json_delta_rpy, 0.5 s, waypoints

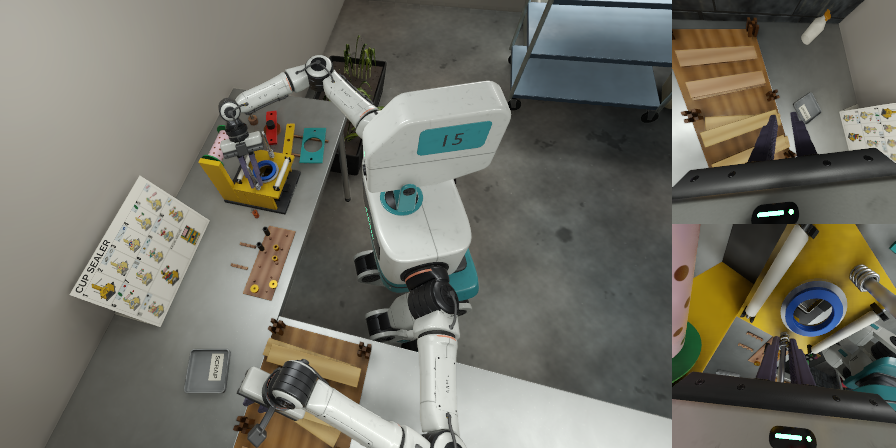R 481 -320 148, -4 48 -88, -100 -9 0, 18. L 484 379 307, 51 0 -86, 75 -50 44, 25. Base. Camera 231 449 1209, 1 -46 -89, -98 16 -9

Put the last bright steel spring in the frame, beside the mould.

{"right": {"position": {"x": 0.0, "y": 0.0, "z": 0.1}, "grip": 0.25}}
